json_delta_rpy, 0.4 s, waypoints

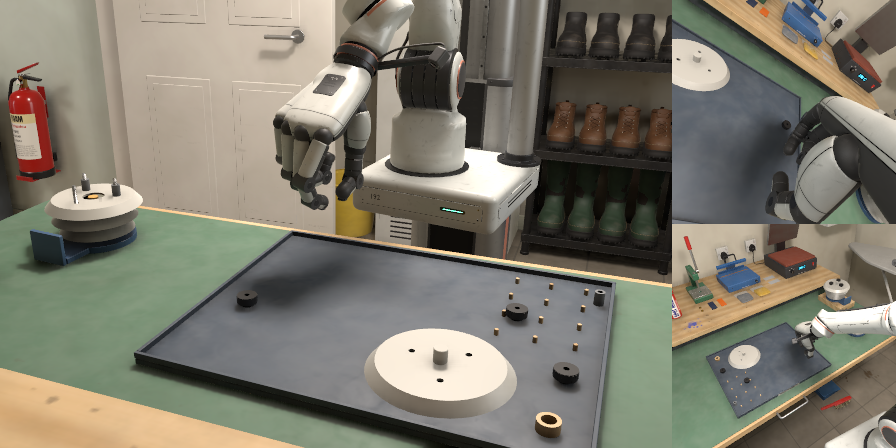R 550 57 926, 2 -3 -100, 99 -11 2, 15, tips 24 41 155, 25 93 156, 9 61 105, -14 57 94, -30 56 85. Base. Camera 1359 528 1263, -81 -46 -36, -50 87 0

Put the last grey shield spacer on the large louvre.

{"arm": {"position": {"x": -24.7, "y": 147.7, "z": -24.9}, "rotation": {"roll": 1.1, "pitch": 0.5, "yaw": 8.8}, "thumb": {"thumb_x": 0.1, "thumb_y": -0.1, "thumb_z": -0.5}, "index": {"index_x": 0.1, "index_y": -0.7, "index_z": 0.0}, "middle": {"middle_x": 0.0, "middle_y": 0.5, "middle_z": -0.6}, "ring": {"ring_x": -0.1, "ring_y": 0.2, "ring_z": -0.2}, "little": {"little_x": 0.3, "little_y": 0.1, "little_z": 0.0}}}
